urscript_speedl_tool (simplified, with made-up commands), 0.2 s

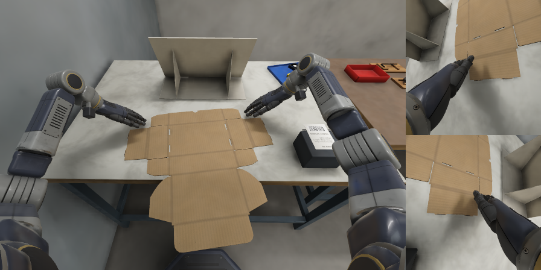R 282 514 522, 23 97 -9, -91 25 34, 28, tips 55 104 74, 27 141 101, 5 153 102, -17 144 97, -40 123 85. L -322 513 446, -20 97 -14, -79 -25 -56, 28, tips 56 -104 75, 26 -141 101, 4 -153 102, -18 -145 97, -40 -123 85. Base. Head 0 50. Camera 1326, 0 77 64, 100 0 0

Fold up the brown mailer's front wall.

right: speedl(in_tool([0.003, 0.019, 0.064, 0.00, 0.00, 0.00]), a=5)
right: rq_move(181)
right: set_thumb([0.000, 0.000, 0.000])
right: set_index([0.000, 0.000, 0.000])
right: set_middle([0.000, 0.000, 0.000])
right: set_ring([0.000, 0.000, 0.000])
right: set_little([0.000, 0.000, 0.000])
left: speedl(in_tool([0.006, -0.017, 0.064, 0.00, 0.00, 0.00]), a=5)
left: rq_move(179)
left: set_thumb([0.000, 0.000, 0.000])
left: set_index([0.000, 0.000, 0.000])
left: set_middle([0.000, 0.000, 0.000])
left: set_ring([0.000, 0.000, 0.000])
left: set_little([0.000, 0.000, 0.000])
set_base([0.000, 0.000, 0.00])
set_head([0.00, 0.00])
